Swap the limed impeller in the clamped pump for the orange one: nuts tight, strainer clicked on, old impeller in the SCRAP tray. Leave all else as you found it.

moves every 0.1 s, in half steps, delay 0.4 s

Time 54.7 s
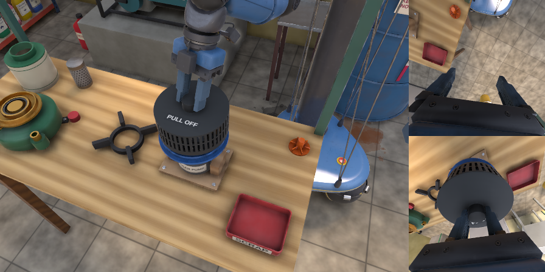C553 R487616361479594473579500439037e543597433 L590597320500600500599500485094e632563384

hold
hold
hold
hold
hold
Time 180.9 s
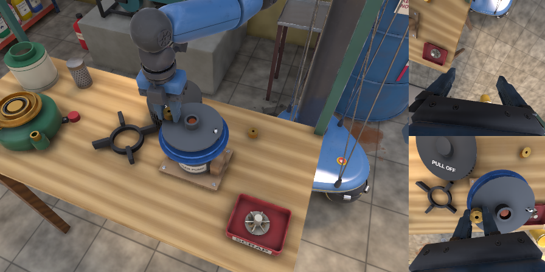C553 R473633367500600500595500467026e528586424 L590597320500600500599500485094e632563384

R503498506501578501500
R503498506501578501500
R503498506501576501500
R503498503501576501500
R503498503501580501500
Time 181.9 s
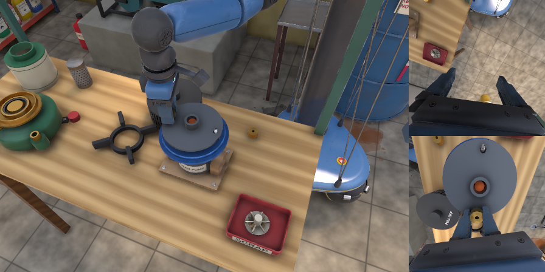C553 R473633368499600500480500402027e529587424 L590597320500600500599500485094e632563384

hold
R501498501500512500500
R501498501500526500500
R500498500500534500500
R499498501500534500500
R500498500500524500500
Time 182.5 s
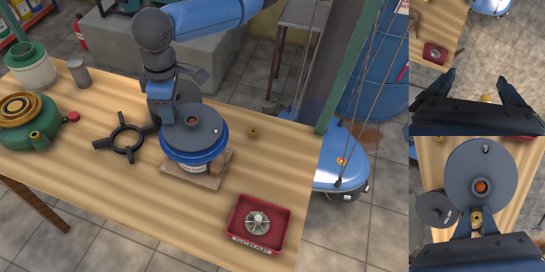C553 R473633367499600500491500400026e529587424 L590597320500600500599500485094e632563384

hold
hold
R501500501500502500517
hold
hold
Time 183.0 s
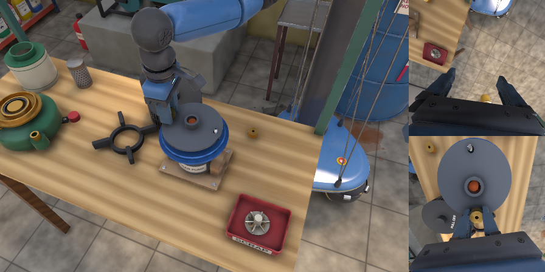C553 R473633368500600500470500405027e528587424 L590597320500600500599500485094e632563384

hold
R500498500
hold
hold
hold
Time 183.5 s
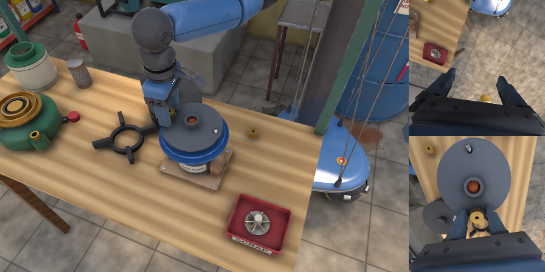C553 R473633368500600500469500405044e528587424 L590597320500600500599500485094e632563384

hold
R501478501
R506458503500498500500
R530460509499482501500
R561474517499462501500
R583494523496452504500
R593510524492448509500
R596522527493448507500
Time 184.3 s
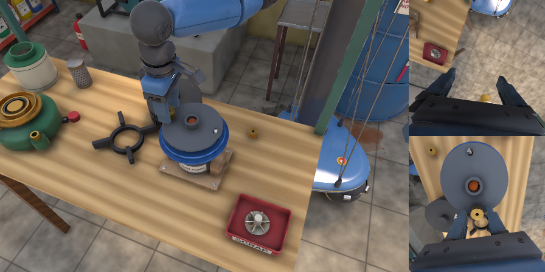C553 R473630368500600500468500405044e528586424 L590597320500600500599500485094e632563384

R593528527500448503500
R590536527504448498500
R588544526507448496500
R583554523510448495500
R576562522510448495500
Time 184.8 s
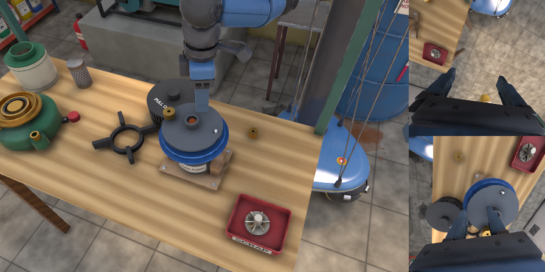C553 R495628374495600494511495401044e544598436 L590597320500600500599500485094e632563384

R566574521506448497500
R553582517501448499500
R537586513499450499500
R523586508499454499500
R513570504500464500500
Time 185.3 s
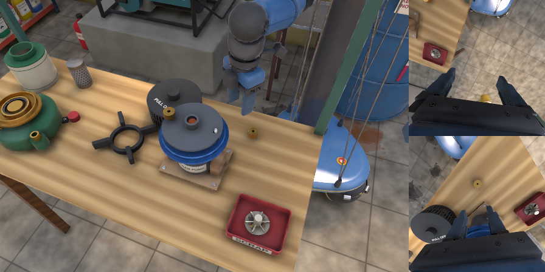C553 R518641380499600500558500418044e557604447 L590597320500600500599500485094e632563384

R504546501500474500500
R500522500500486500500
R500506500
hold
hold
